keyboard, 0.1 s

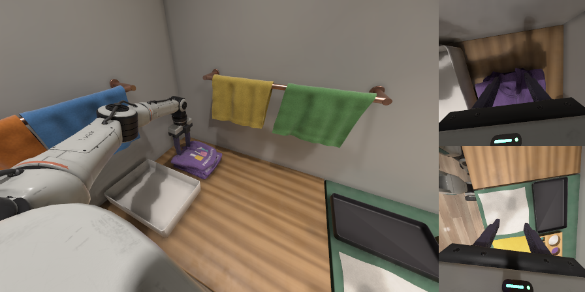R 453 341 8, 0 99 12, 70 -9 71, 69. L -197 511 632, -6 100 4, 45 -1 89, 70. Base. Head 35 38. Camera 1354, 0 62 79, 100 0 0

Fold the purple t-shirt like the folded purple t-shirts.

L> x8
